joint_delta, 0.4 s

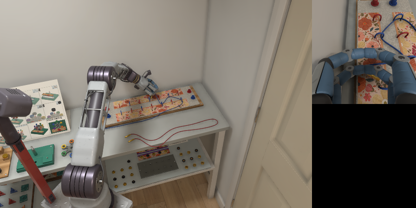R joints -24 58 68 122 -52 15, 1067 161 54, 50 -50 -71, -70 -71 2, 0, tips 18 -4 130, 18 5 131, -18 5 131, -18 -5 132. Torso joints 376. Camera -12 -548 1082, 62 41 -66, 51 -86 -5

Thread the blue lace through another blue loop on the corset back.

R511474530492511501500t500520482i500468470m500468468r500533468
